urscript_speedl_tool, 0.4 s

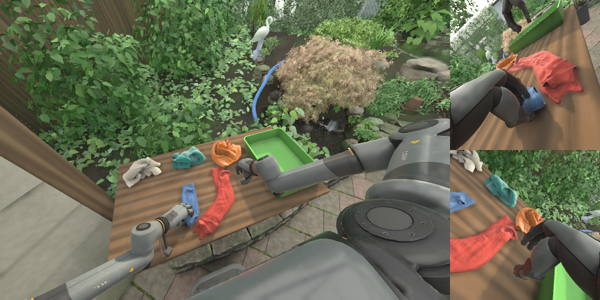R 86 613 396, 0 100 -1, -42 1 91, 45, tips 16 16 124, 26 77 125, 6 78 125, -15 78 121. L -177 723 239, 11 98 19, -54 22 -81, 27, tips 17 -25 124, 26 -69 124, 6 -69 124, -14 -67 121. Base. Camera 746, 0 73 68, 100 0 0

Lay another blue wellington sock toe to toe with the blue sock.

speedl(in_tool([0.000, 0.000, 0.000, 0.00, 0.00, 0.00]), a=5) # right
rq_move(135) # right
set_thumb([0.000, 0.000, 0.000]) # right
set_index([0.000, 0.000, 0.000]) # right
set_middle([0.000, 0.000, 0.000]) # right
set_ring([0.000, 0.000, 0.000]) # right
speedl(in_tool([0.002, -0.016, -0.006, -0.45, 0.00, 0.01]), a=5) # left
rq_move(234) # left
set_thumb([0.003, -0.032, -0.008]) # left
set_index([-0.001, 0.014, -0.003]) # left
set_middle([0.000, 0.007, -0.001]) # left
set_ring([0.000, 0.006, -0.001]) # left
set_base([0.000, 0.000, 0.000])
